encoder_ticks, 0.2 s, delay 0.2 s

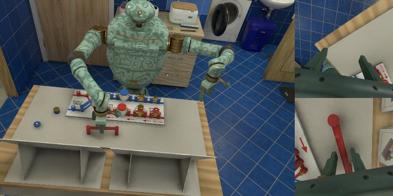R joints 105 16 -104 58 -108 97 -84, 632 -133 62, -1 1 -100, 100 8 -1, 33. L joints 113 80 -86 112 144 -130 -55, 422 416 173, 0 1 -100, 71 -71 -1, 79. Torso joints 256. Base. Camera 1419 24 1045, -73 5 -68, -3 99 11
3248,2228,862,2705,815,3155,1095,33,3331,2956,1065,3324,3689,571,1425,79,256,0,0,2048

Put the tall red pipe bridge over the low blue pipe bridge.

3248,2227,862,2704,816,3155,1094,0,3331,2956,1065,3324,3689,571,1425,79,256,0,0,2048
